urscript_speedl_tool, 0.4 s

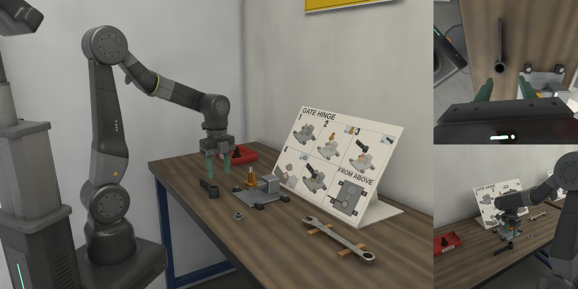R -13 416 1071, 0 100 0, 85 0 53, 56. Base. Camera 507, -1 29 96, 100 5 0

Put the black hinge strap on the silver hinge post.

speedl(in_tool([0.027, -0.031, 0.028, 0.00, -0.01, 0.21]), a=5)
rq_move(125)
set_base([0.000, 0.000, 0.000])
